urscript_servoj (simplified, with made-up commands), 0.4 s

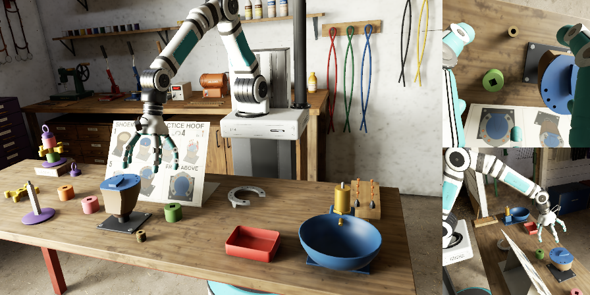R joints 16 19 105 0 38 118, 622 -163 212, 29 -8 -95, -68 -72 -14, 145, tips 0 -81 147, 75 -24 147, 47 65 147, -47 65 147, -76 -25 147. Torso joints 681. Base. Camera 1463 436 596, -87 -37 -33, -36 93 -9
servoj([0.2836, 0.3327, 1.8369, 0.0005, 0.6649, 2.0676])
rq_move(21)
set_thumb([0.000, -0.081, 0.147])
set_index([0.075, -0.024, 0.147])
set_middle([0.047, 0.065, 0.147])
set_ring([-0.047, 0.065, 0.147])
set_little([-0.076, -0.025, 0.147])
set_torso([0.681])
set_base([0.000, 0.000, 0.0000])

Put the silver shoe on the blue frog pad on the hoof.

servoj([0.1383, 0.1161, 2.1696, 0.0162, 0.4090, 1.4868])
rq_move(28)
set_thumb([0.000, -0.079, 0.147])
set_index([0.075, -0.024, 0.146])
set_middle([0.047, 0.064, 0.146])
set_ring([-0.046, 0.064, 0.147])
set_little([-0.075, -0.025, 0.146])
